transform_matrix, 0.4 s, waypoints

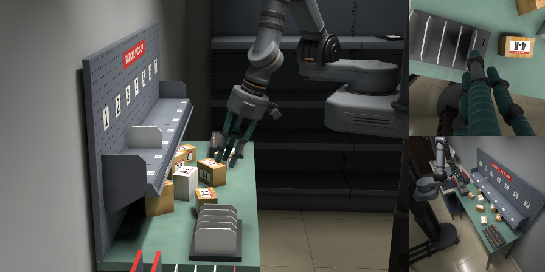R 380 317 223, 31 13 -94, 94 -17 29, 28. Camera -175 1602 706, 42 -86 -29, -90 -43 -1
matrix: 0.119 0.942 0.314 0.380 0.978 -0.165 0.126 0.317 0.170 0.292 -0.941 0.223; gripper: 0.028

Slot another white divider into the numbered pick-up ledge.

matrix: 0.114 0.939 0.325 0.388 0.978 -0.162 0.128 0.318 0.173 0.303 -0.937 0.110
